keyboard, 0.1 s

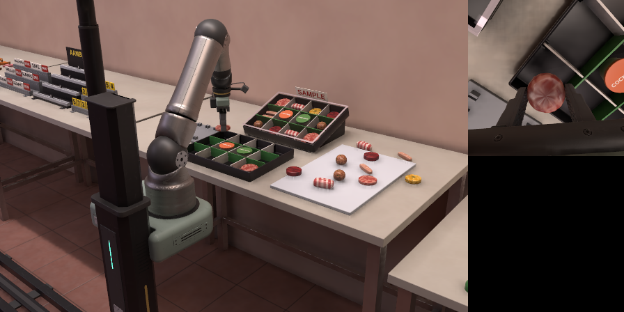R -60 688 1918, 0 100 0, 8 0 -100, 50. Base. Camera 762, -1 39 92, 100 3 0

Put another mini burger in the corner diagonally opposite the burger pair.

> f2 w1 x1
